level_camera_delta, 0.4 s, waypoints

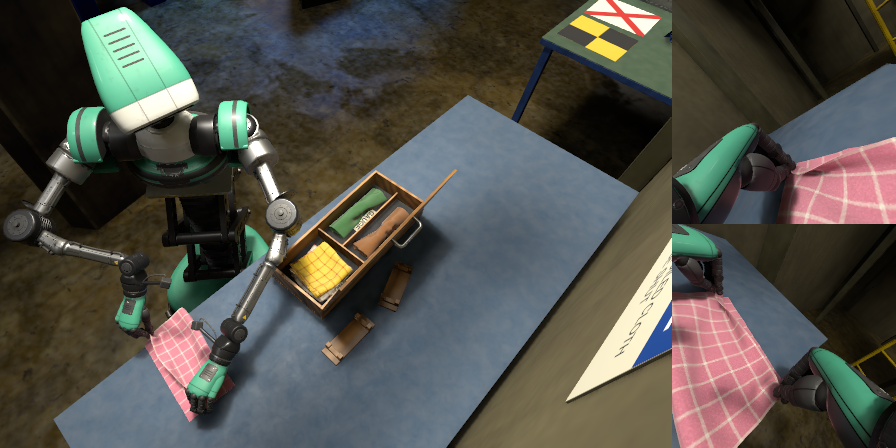R -517 1217 454, 13 99 -9, -31 -4 -95, 0, tips 19 47 125, 16 56 127, 4 42 123, -13 47 122, -28 49 110. L -344 1216 254, -22 86 -46, 38 51 77, 0, tips 13 -47 122, 23 -47 125, 4 -46 125, -12 -47 122, -27 -49 109. Base. Camera 2069, 2 82 57, 100 -2 0

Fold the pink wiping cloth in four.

R500500500500500500501t499521491i503481493m500499499r500500500l500500500 Lt504486494i497511496m501506498r500499500l500500500 B500500500
